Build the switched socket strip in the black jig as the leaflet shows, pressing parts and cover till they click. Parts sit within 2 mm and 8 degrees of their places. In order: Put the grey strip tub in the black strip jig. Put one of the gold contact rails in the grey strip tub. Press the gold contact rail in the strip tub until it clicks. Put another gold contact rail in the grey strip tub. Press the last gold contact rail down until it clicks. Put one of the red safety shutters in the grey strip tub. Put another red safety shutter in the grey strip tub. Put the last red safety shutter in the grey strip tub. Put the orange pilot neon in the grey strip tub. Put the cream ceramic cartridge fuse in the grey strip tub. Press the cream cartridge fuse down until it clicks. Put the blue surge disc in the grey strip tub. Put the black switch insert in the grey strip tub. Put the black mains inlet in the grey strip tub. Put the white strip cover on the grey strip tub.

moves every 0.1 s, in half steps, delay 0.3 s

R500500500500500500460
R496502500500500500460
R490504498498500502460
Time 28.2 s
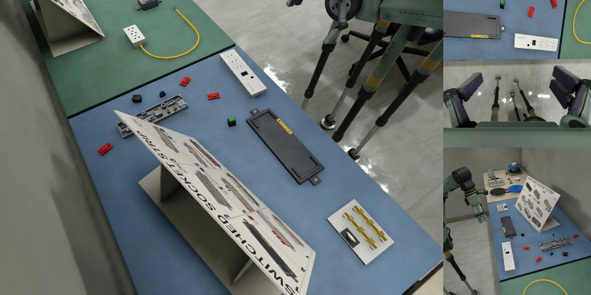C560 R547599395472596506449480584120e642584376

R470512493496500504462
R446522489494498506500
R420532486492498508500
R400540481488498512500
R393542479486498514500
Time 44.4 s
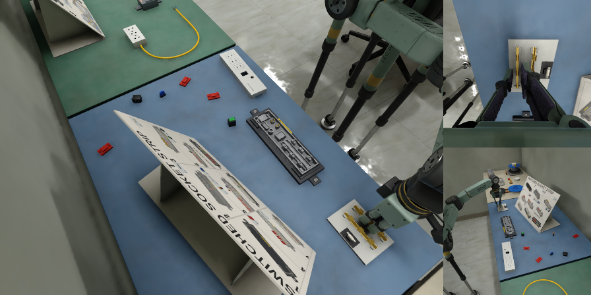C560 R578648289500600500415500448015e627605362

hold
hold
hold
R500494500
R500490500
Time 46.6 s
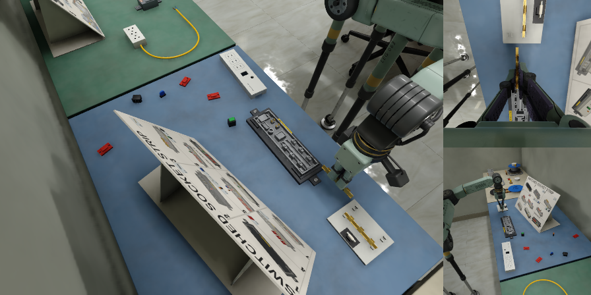C560 R558636313500600499415500448004e629592366

R465524539
R484538518
R496536504
R500522500
R500510500
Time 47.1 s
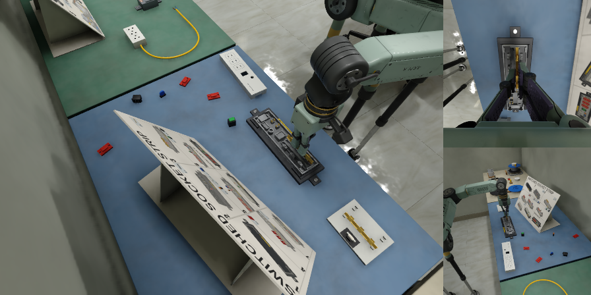C560 R541637332500600500415500448004e625590364

hold
hold
hold
hold
hold
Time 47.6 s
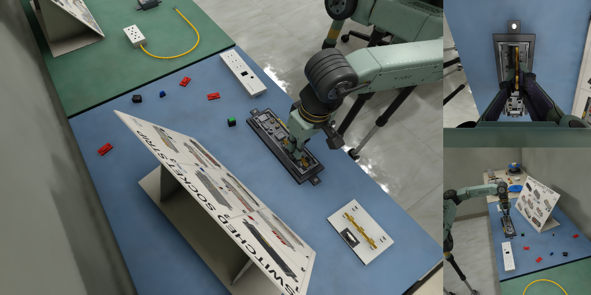C560 R541643333500600500415500448004e625593363

hold
R500502500
R500504500500502500500
R500506502
R500506502
R500506500
R500506498
R500506500
R500506500
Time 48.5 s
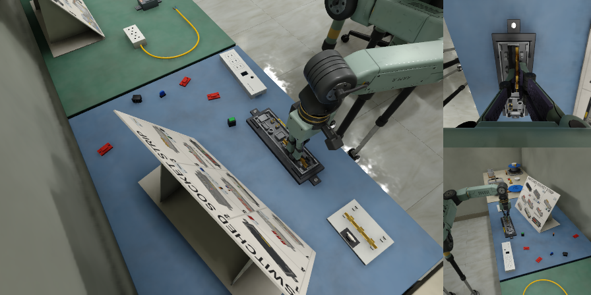C560 R541644333500600500414500449004e626593363

hold
hold
R500500500500500498510
R500500500500500498506
hold
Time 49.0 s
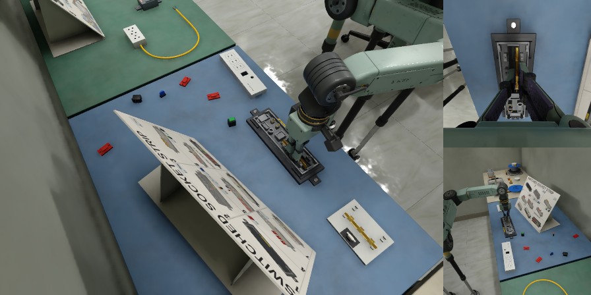C560 R541645333499600500414500449004e626594363

R500498500
R500496500
R500492500500498500500
R498492498
R496494496
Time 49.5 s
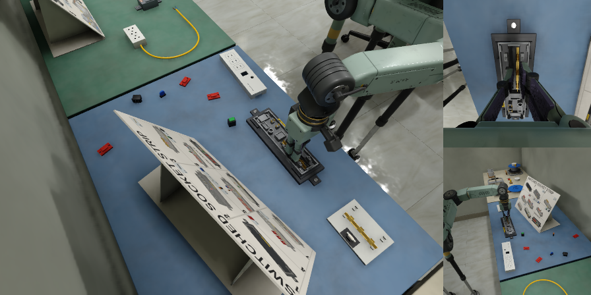C560 R541645333500600500414500449012e625594363

R492498496
R492500496
R494504496
R496506496
R498510498
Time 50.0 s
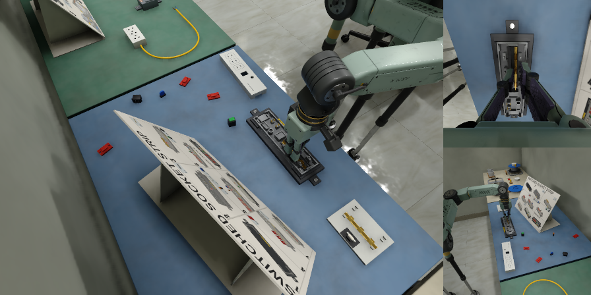C560 R540643332500600500415501448012e624593363

R498510500
R500514500
R500516500
R500520500
R498524500
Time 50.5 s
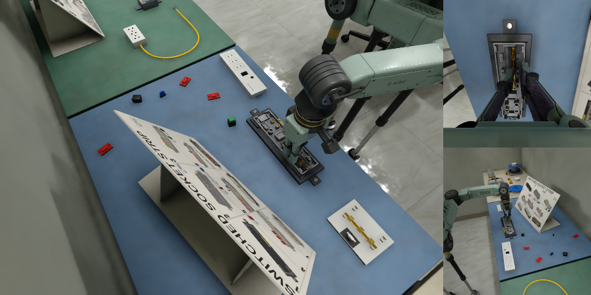C560 R539645332500600500415500448012e623593362

R498526500
R498522500500500500500
R498510498
R496500498
R498498498
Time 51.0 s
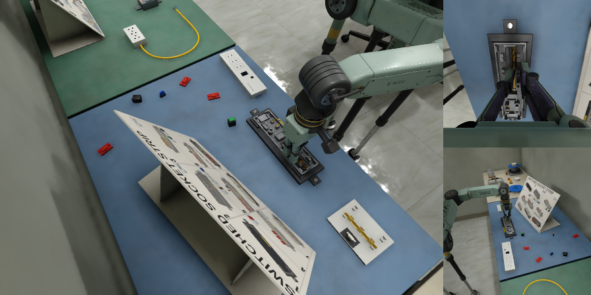C560 R539645332501600500415501448012e623594362

hold
hold
R500490500
R500478500500504500500
R504470494498514500500
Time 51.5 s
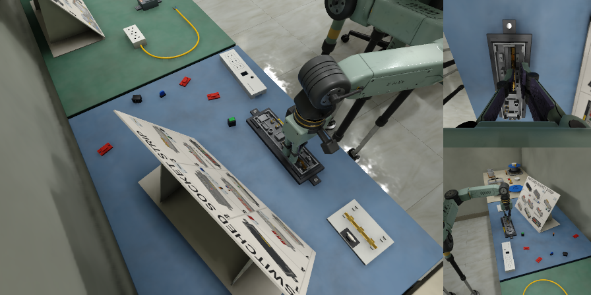C560 R539645332501600500415501448012e623593362

R510472488494528500503
R519484478492548500500
R525494473490564500500e520516505
R529500467488574498500
R529500465488576496500
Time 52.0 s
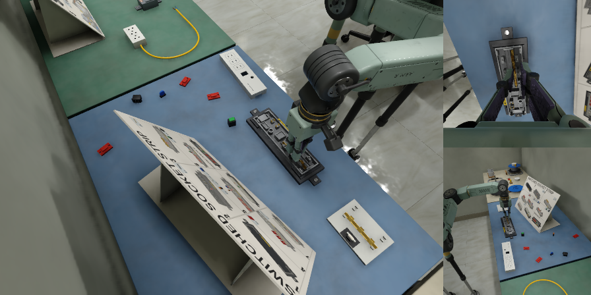C560 R540639330500600497408499460015e624591363

R527500465488576494500
R529502467486576492500
R529502467486578490500
R529500465486578490500
R529500465486578488500
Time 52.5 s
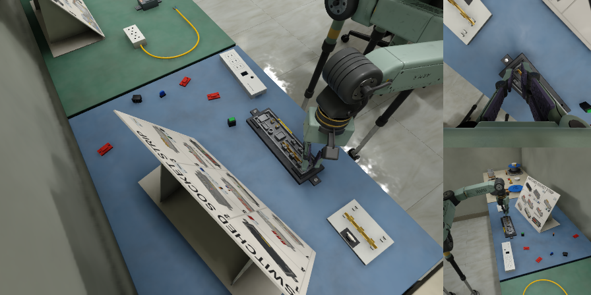C560 R547639321499599488403502526015e629594365

R529500467486576486500
R529500467484574484500
R529502467484574482500
R529502465485576480500
R529500465485574480500
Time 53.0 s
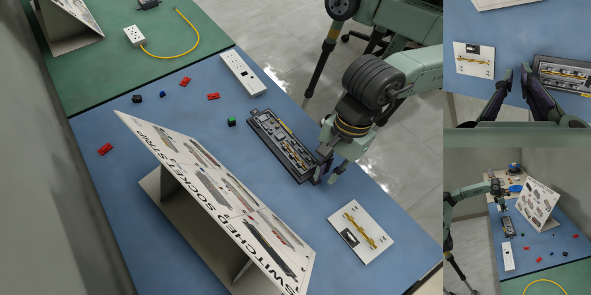C560 R555639312497597477443518581015e635596368

R529500467485574478500
R529500467485574476500
R527500467485572474500
R529502465485572472500
R529502467485570470500
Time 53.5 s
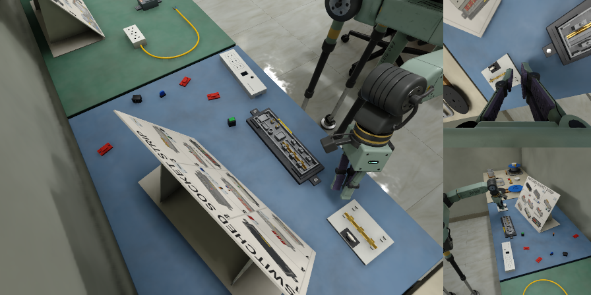C560 R563639303496594466510535593015e641596371

R529500467483568470500
R525500471485560474500
R521500477489550476500
R514500484492532484500
R508500490494518490500
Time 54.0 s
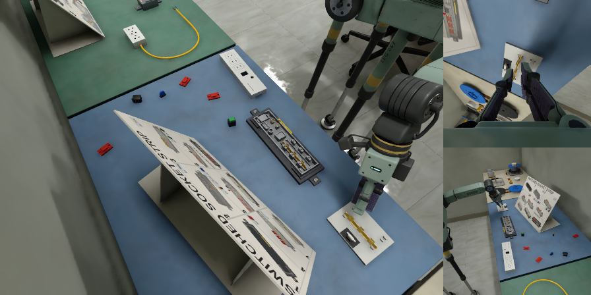C560 R570639294495589455571535561015e645596374

R502500496
hold
hold
hold
hold
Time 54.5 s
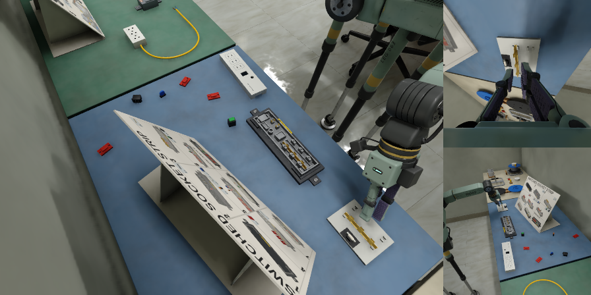C560 R573640291495587452586529543015e647596376

R500502498506500500500
R498504494514500500500
R496508484530498497500
R497514476544498495500
R495522472554498495500
R495528474552496495500
R494528482538498495500
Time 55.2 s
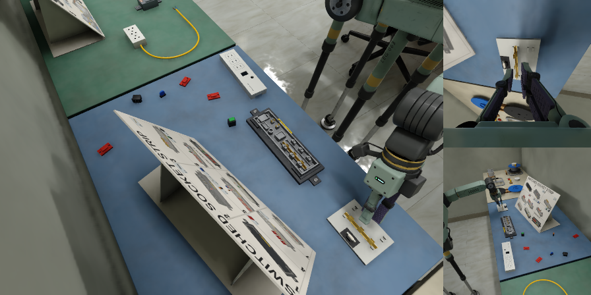C560 R572641289496594466586521547015e643595373

R496524490522498497500
R500516494508498498500
R502508496502500498485
R502504500
R500500500500500500500
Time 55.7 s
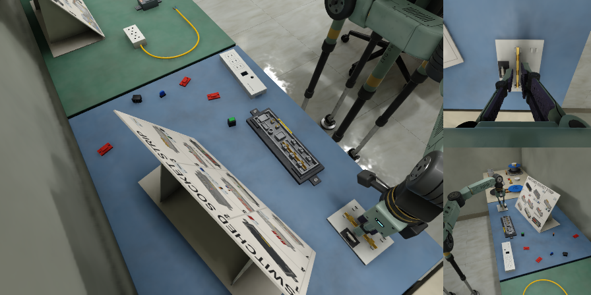C560 R571647284499600500585501553015e620597361

R500500500
hold
hold
hold
hold
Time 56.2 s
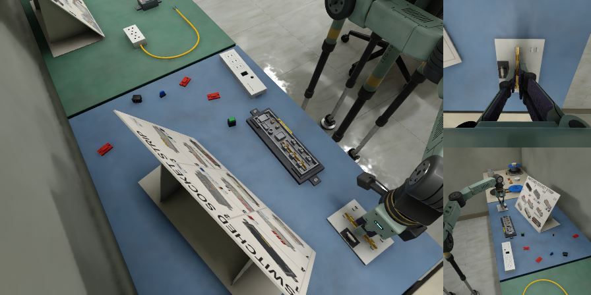C560 R571648284499600501585500552005e619598360

hold
R500494500
R500490500
R500490500
hold
hold
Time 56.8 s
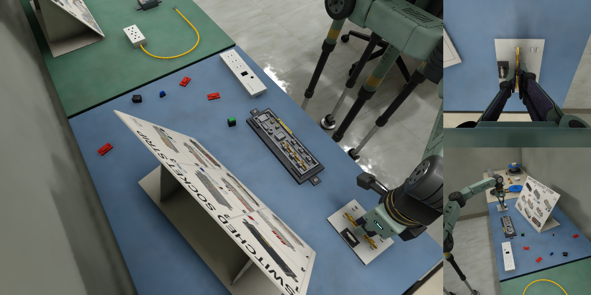C560 R571647284500600500585500552004e619598360

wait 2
R500488500
R498476506
R487460524
R473454547
R456464577
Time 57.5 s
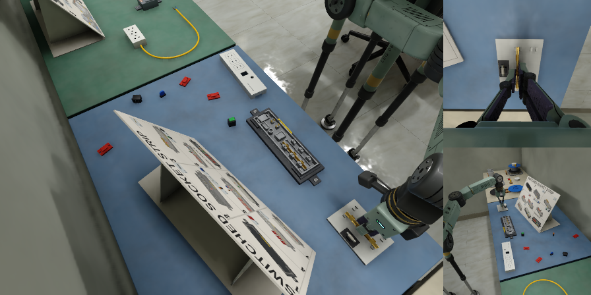C560 R571646284500600500585500553004e619597360

R443480601
R435488616e532494515
R435490618e522496511
R435492618
R435492616
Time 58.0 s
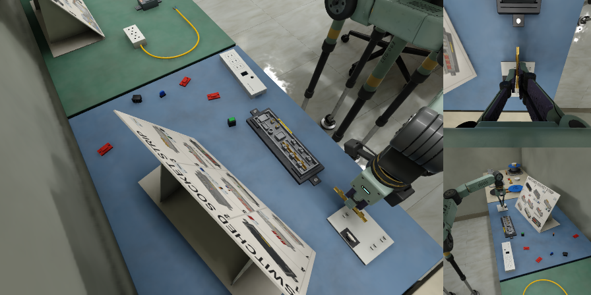C560 R563637299500600499585501552004e625591364

R445498597
R460508573
R475526543
R487538520
R496534506
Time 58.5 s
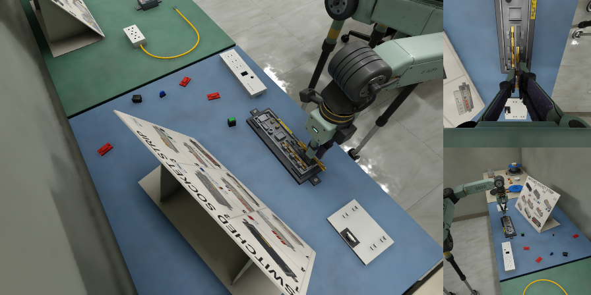C560 R547635328500600499585500552004e628589366

R500522502
R500510500
hold
hold
R500500500
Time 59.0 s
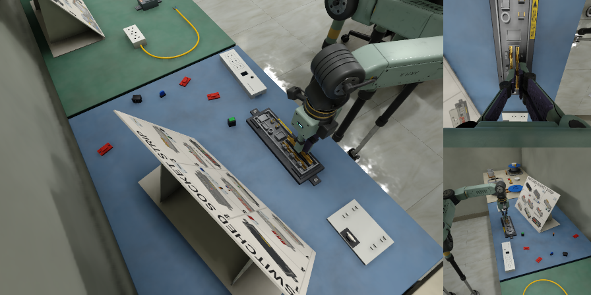C560 R543642335500600501585500552004e628592365

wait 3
R500502498
R498504498
R498506500
R500506500
R500506500
R500506500
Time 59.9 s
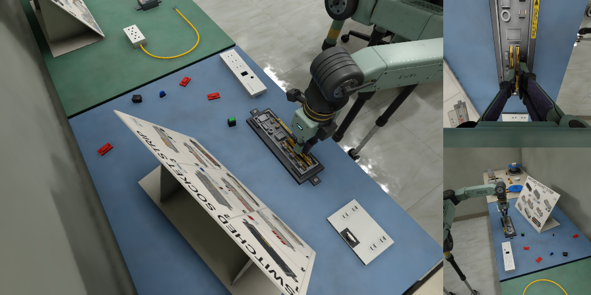C560 R543643334499600500585500552004e628593365

R500506500
R500506500
hold
hold
hold
